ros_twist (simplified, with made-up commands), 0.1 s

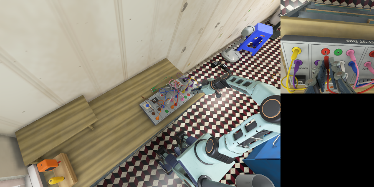R 376 -242 106, 37 11 -92, -36 93 -3, 11. Base. Camera 248 396 952, 36 -30 -88, -58 -81 4

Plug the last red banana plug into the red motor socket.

twist: {linear: {x: 0.004, y: 0.002, z: -0.007}, angular: {x: 0.00, y: 0.00, z: 0.00}}
gripper: {position: 0.000}
cmd_vel: {linear: {x: 0.000, y: 0.000}, angular: {z: 0.00}}
